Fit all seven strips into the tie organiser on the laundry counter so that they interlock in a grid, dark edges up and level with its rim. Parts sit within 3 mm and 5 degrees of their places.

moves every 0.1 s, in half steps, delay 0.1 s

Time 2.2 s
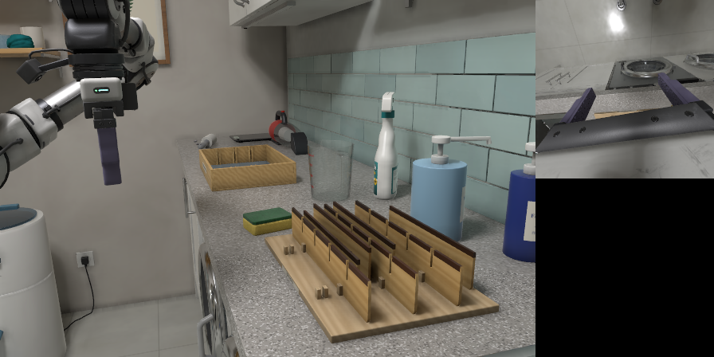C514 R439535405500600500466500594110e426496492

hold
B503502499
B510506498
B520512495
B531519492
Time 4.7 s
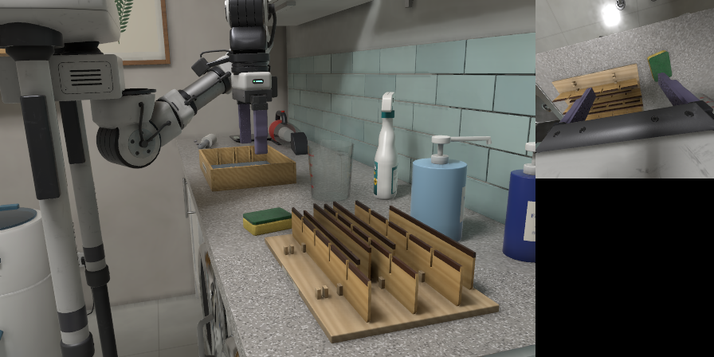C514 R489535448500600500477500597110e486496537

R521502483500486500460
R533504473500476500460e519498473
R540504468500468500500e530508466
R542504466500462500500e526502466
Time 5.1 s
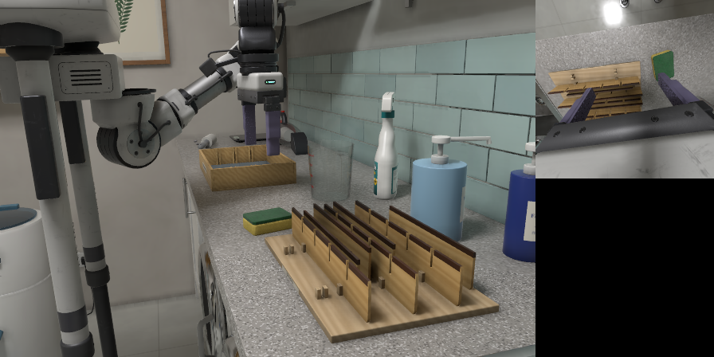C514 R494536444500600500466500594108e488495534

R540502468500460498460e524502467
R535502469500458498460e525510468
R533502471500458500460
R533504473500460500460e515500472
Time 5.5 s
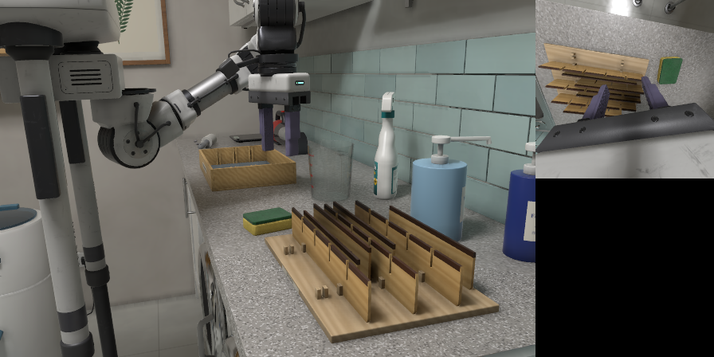C514 R501536438500600500441500580050e493496527

R533502473500460498471e521510473
R530502475500460498500e519510473
R530504475498458500500
R530504475498458500500
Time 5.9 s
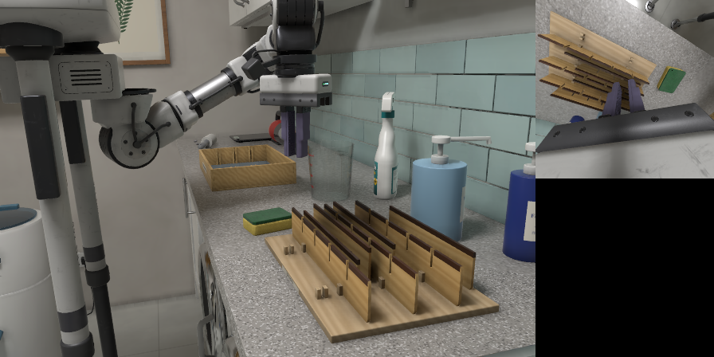C514 R508537433500600501420500560014e497497521

R530502475500460500500e512500474
R530502475500460498500e521514469
R530504475500460500500e517510470
R530502475500460500500e509496471
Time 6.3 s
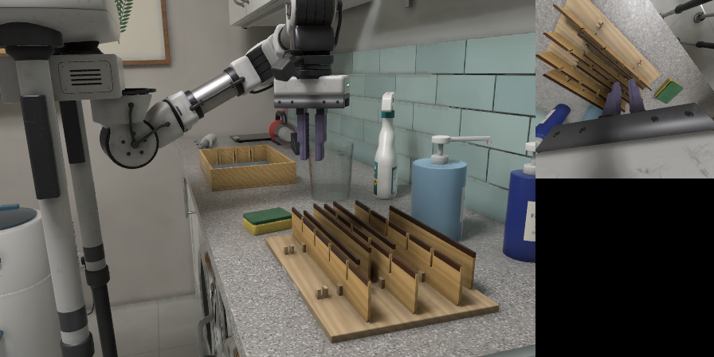C514 R515537427500600500405500532014e500498514

R533502473500460500500
R533502471500460498500
R537504472500458498500e512504465
R540502468500458498500e519520460
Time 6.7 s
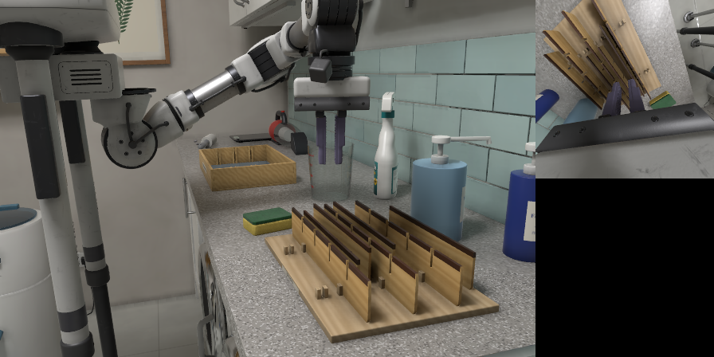C514 R521538421500600501400500504014e501496507

R544504465500460500500
R554504456500466500500
R561506449500474498500
R557506450498486498500
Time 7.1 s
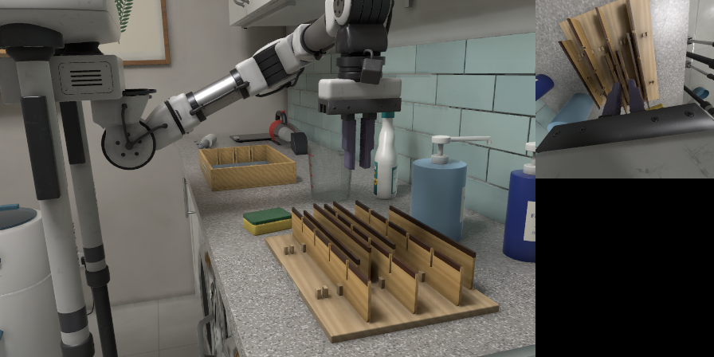C514 R530538414499600501402499481014e504499500

R547504461
R530502476
R516502486
hold
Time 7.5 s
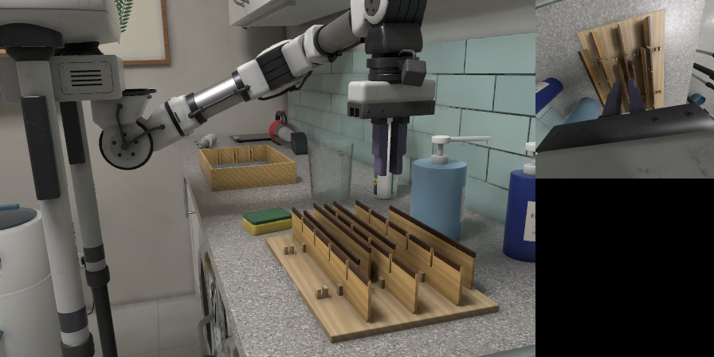C514 R538539407500600500403500477014e506500489

R502500498
hold
hold
R501510494
R500522486
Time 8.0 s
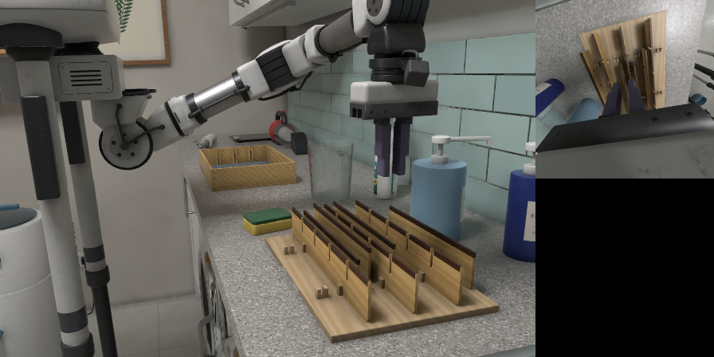C514 R539539406500600500403500477014e506500488

R500546474502502500500
R499562465
R502570462500502500500
R501564466
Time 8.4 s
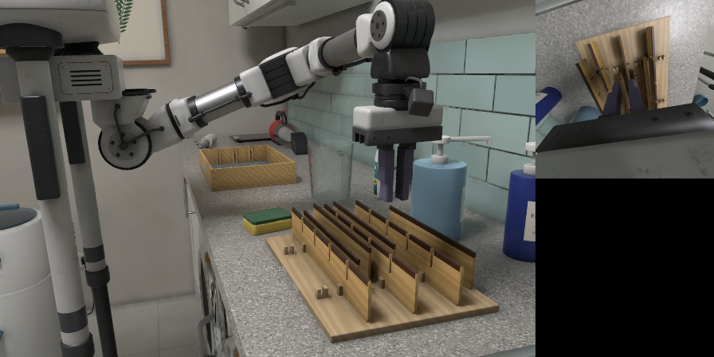C514 R539549401500600501402500478014e507504484

R500550474
R499536480
R500522488
R501512494500502500500
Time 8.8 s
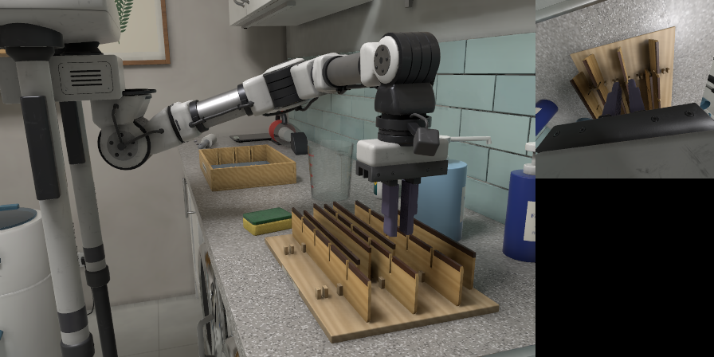C514 R539558396500600500402500478014e509509480

hold
hold
hold
R500510500
R500522500
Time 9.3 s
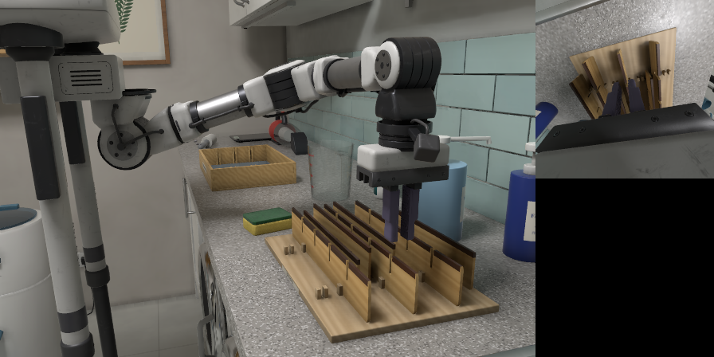C514 R539559395500600500402500479014e509510480

R500538500
R500548500
R500548500
R500540500
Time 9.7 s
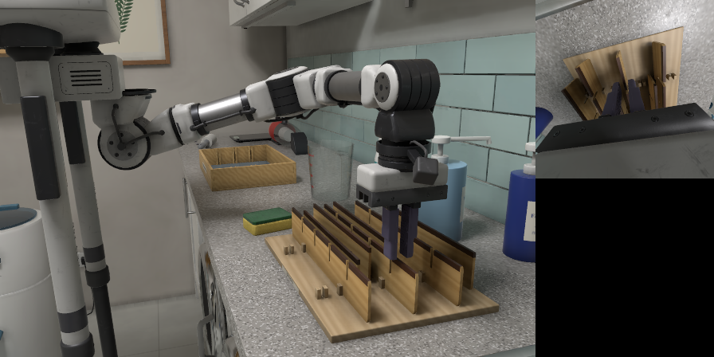C514 R539567395500600500402500479014e510513480

R500528500
R500520500
hold
hold
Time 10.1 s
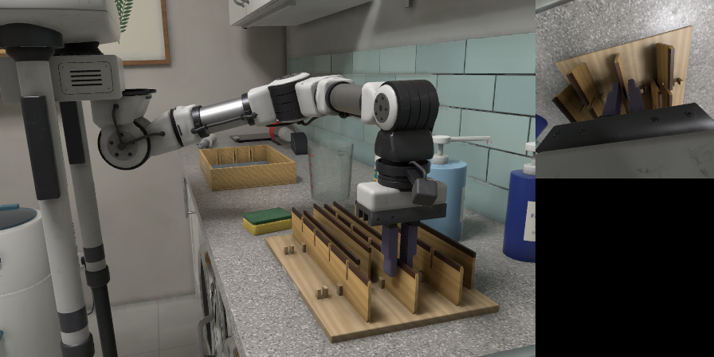C514 R539573395500600500402500479014e511516481

R500500500
R500500500500500500486
hold
hold
hold
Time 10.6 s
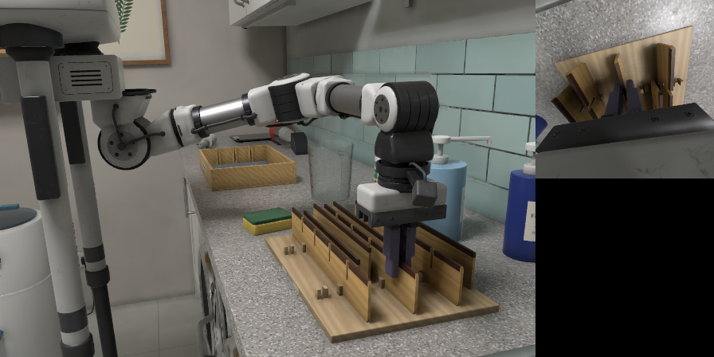C514 R539573395500600500402500479004e511516481

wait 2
R500494500
R500486500
R500466500
R500446500
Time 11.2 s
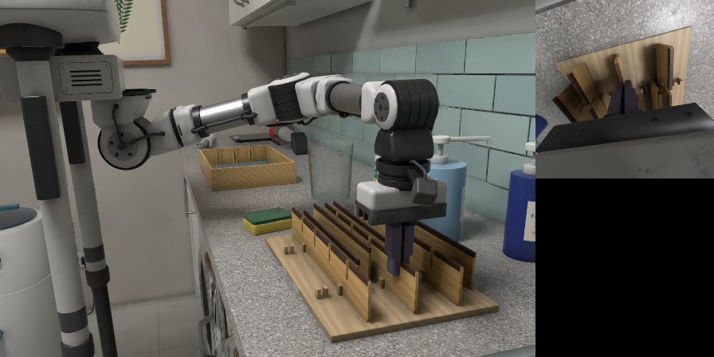C514 R539572395500600500402500479003e511515481

R500430500
R500424500
R500432500
R500452500
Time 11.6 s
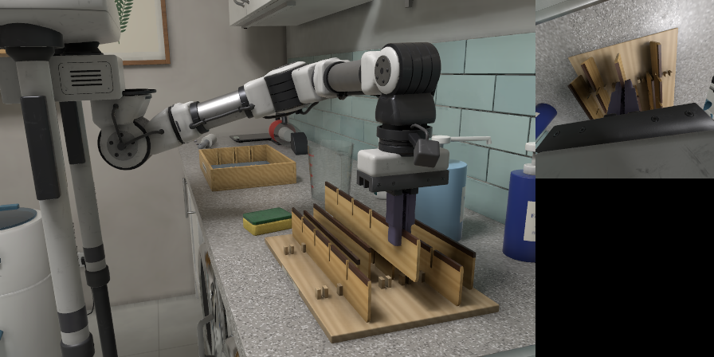C514 R539559395500600500402500479003e509510480

R500474500
hold
hold
hold
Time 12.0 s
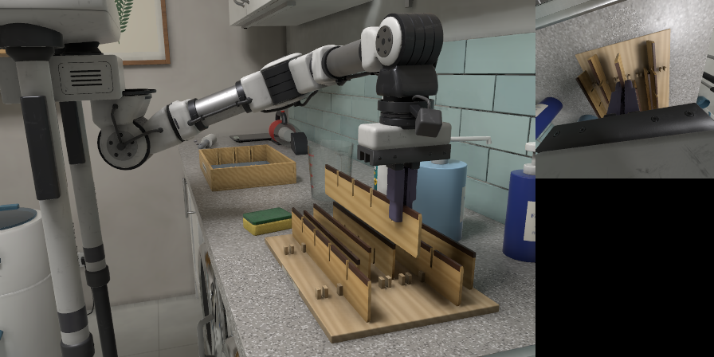C514 R539552395500600500402500479003e508507479

R495498515
R486496534
R475492565
R466490586
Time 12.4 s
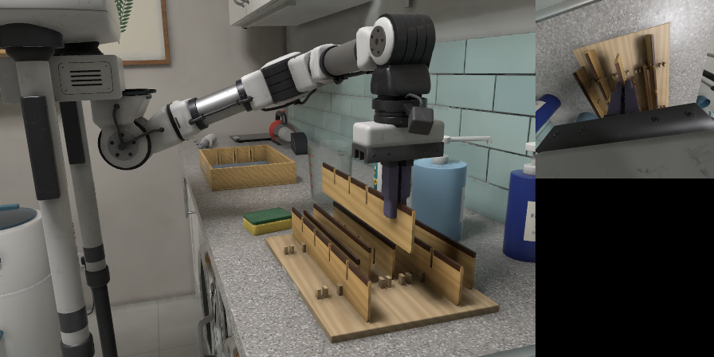C514 R538552399500600500402500479003e508506482

R461490601
R458490607
R458492611
R458494611
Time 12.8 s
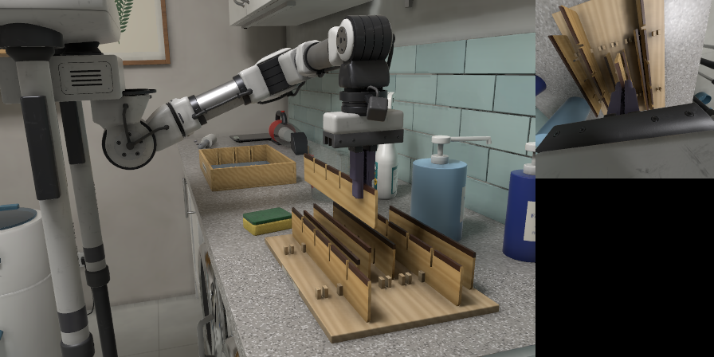C514 R530550420501600500402501479003e505503503

R458494609
R456494608
R456496608
R458498611e443516600
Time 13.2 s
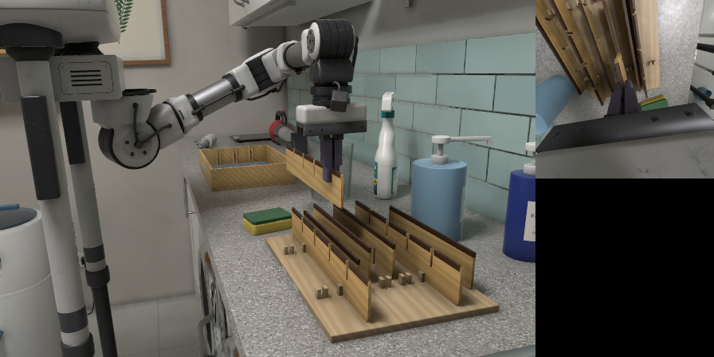C514 R522549442501600500402501479003e497502525

R458498611500498502500
R458498609
R458500609
R458500609502500502500
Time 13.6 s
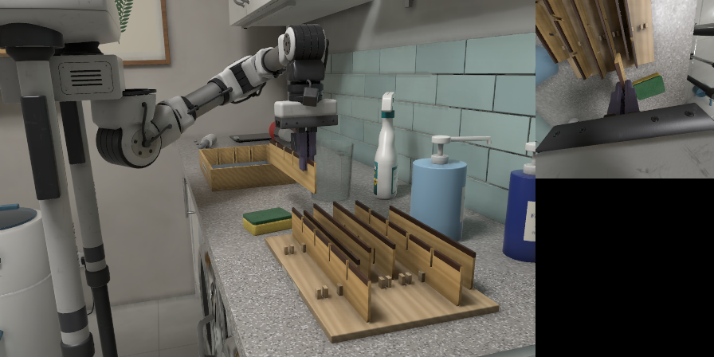C514 R514549463501600499402501478003e484506545

R458500609
R458498611e389502571
R458498611e380500566
R458498611e372494554
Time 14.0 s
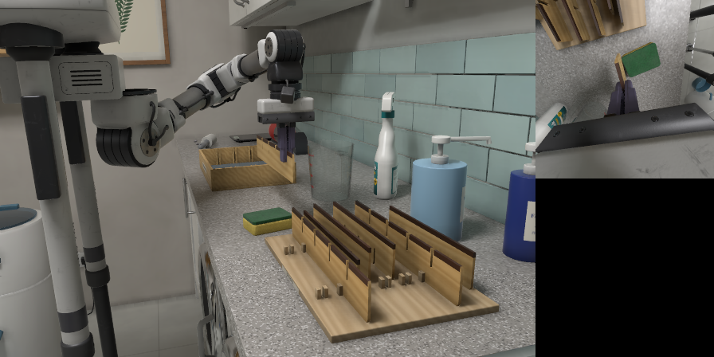C514 R505549486501600500402501478003e466510561

R458500609e371500544
R458500609500498502500e365496533
R458500609e369500521
R458500609502498500500e369496511
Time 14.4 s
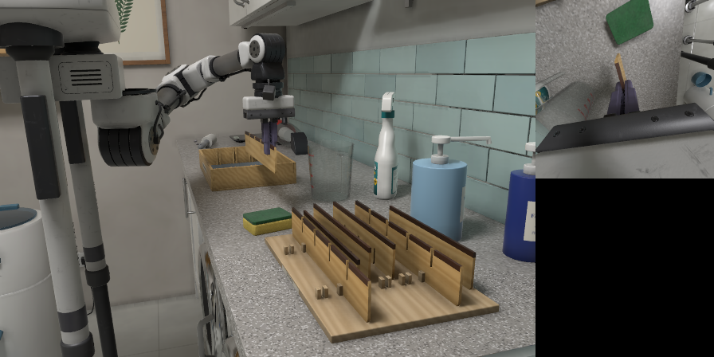C514 R496549510500600499403500478003e432510572

R458500607e376498502
R458498607e387504496
R458500609e393500487
R458500609e400498482
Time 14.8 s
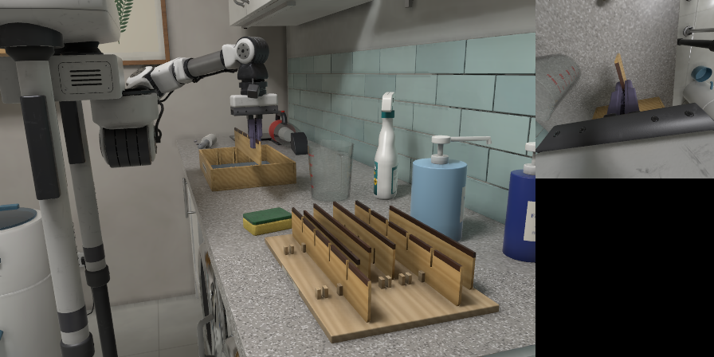C514 R488549532500600500403500477003e409510572

R458500609e405484473
R458500607500498500500e421496475
R458500609e434508479
R458500609e443494475
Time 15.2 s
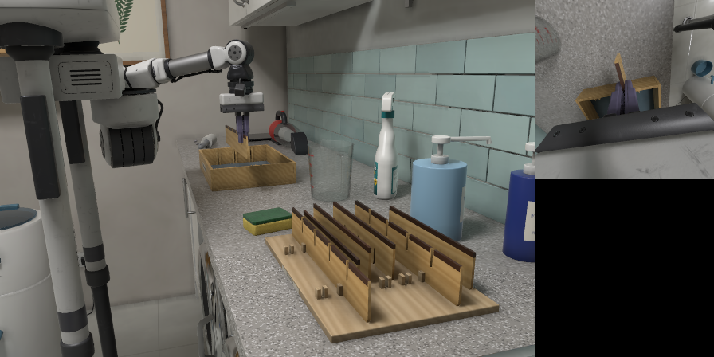C514 R480549551500600499403500477003e395509568

R459500603e453490476
R463498593e466500484
R472500574e479508493
R481500554e488506496
